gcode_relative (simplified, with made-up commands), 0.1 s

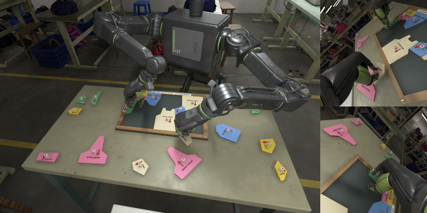R 446 -68 61, -1 0 -100, 53 -85 -1, 15, tips 15 26 124, 15 68 125, 7 44 73, -10 41 65, -21 39 59. L 474 195 71, 0 -2 -100, -49 87 -2, 2, tips 15 -34 124, 16 -56 125, 7 -45 64, -10 -41 58, -22 -41 52. Base. Camera 867 366 608, -60 -42 -69, -55 84 -3

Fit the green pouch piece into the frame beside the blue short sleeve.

T1 G91 G1 X6.3 Y-27.3 Z-0.1 A0.0 B-0.1 C-5.2 S14.9
T2 G91 G1 X0.3 Y-27.8 Z-0.6 A0.1 B-0.1 C4.3 S0.0
